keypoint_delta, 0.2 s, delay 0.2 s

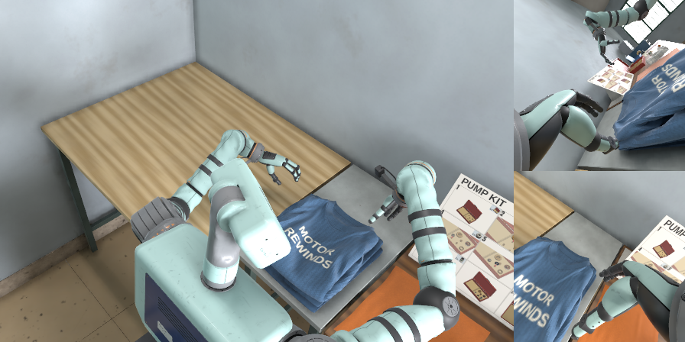R 373 931 804, -49 86 -11, 66 45 60, 81, tips 13 -11 103, 18 89 104, 3 90 106. L 144 1030 1034, 51 84 -19, -82 54 19, 50, tips 13 -9 105, 18 -71 106, 4 -72 105. Base. Camera 1174, 3 69 72, 100 -5 0

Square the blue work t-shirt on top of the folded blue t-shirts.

R500500500503502503497498497t500500500i500499501m500500500 L494530504532486486509476474t500498500i500500500m500502500 B500500500
